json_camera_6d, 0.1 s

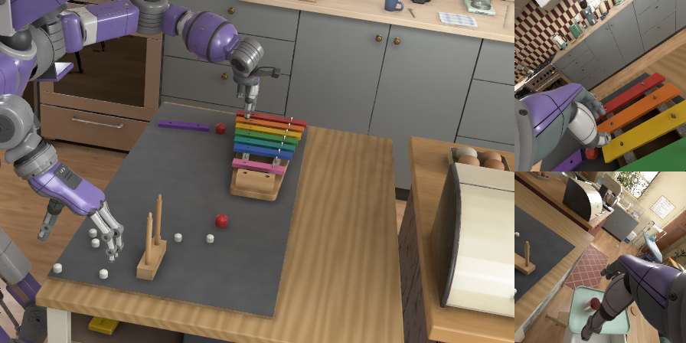R -279 109 1142, -12 87 48, 98 17 -7, 96, tips 15 -12 123, 21 106 124, 4 106 125, -13 107 122. L -25 -168 1996, -11 87 48, -9 47 -88, 35, tips 15 -22 124, 24 -72 125, 7 -73 125, -10 -41 62. Base. Camera 1767, 12 -87 -48
{"right": {"position": [-0.279, 0.109, 1.142], "rotation": [0.140, -0.460, 0.877, 0.983, 0.169, -0.069], "gripper": 0.096, "thumb": [0.015, -0.012, 0.123], "index": [0.021, 0.106, 0.124], "middle": [0.004, 0.106, 0.125], "ring": [-0.013, 0.107, 0.122]}, "left": {"position": [-0.025, -0.168, 1.996], "rotation": [0.990, 0.140, -0.028, -0.092, 0.472, -0.877], "gripper": 0.035, "thumb": [0.015, -0.022, 0.124], "index": [0.024, -0.072, 0.125], "middle": [0.007, -0.073, 0.125], "ring": [-0.010, -0.041, 0.062]}, "base": [0.000, 0.000, 0.000]}

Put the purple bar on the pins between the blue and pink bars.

{"right": {"position": [-0.279, 0.109, 1.142], "rotation": [0.141, -0.460, 0.877, 0.983, 0.169, -0.069], "gripper": 0.096, "thumb": [0.015, -0.012, 0.123], "index": [0.021, 0.106, 0.124], "middle": [0.004, 0.106, 0.125], "ring": [-0.013, 0.107, 0.122]}, "left": {"position": [-0.076, -0.171, 1.997], "rotation": [0.991, 0.131, 0.007, -0.057, 0.476, -0.877], "gripper": 0.035, "thumb": [0.015, -0.022, 0.124], "index": [0.024, -0.072, 0.125], "middle": [0.007, -0.073, 0.125], "ring": [-0.010, -0.040, 0.065]}, "base": [0.000, 0.000, 0.000]}
